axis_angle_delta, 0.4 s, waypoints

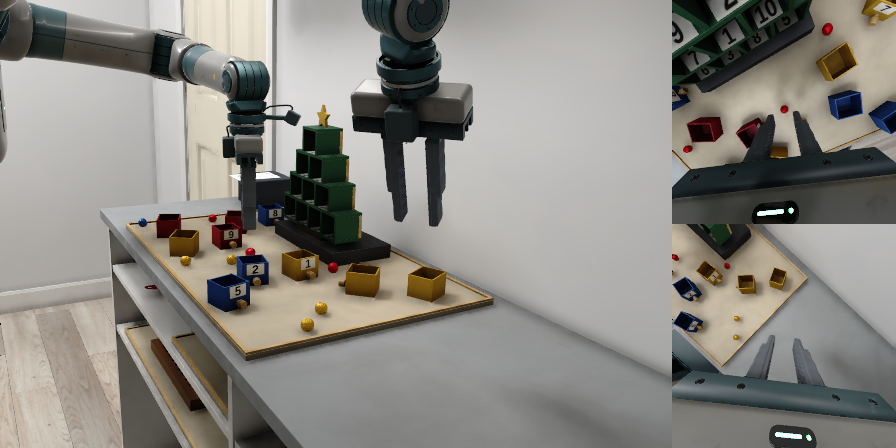R 563 -440 207, 31 22 -93, 58 -82 0, 34. L 531 30 83, 1 0 -100, -33 -94 0, 34. Base. Camera 85 -1043 395, 49 83 -26, 86 -50 3

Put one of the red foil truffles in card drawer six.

right position: -0.1 0.1 0.0
left position: 0.2 -0.3 -5.8; rotation: 0.15 0.62 -0.77 1.3
base: 0.0 0.0 0.0
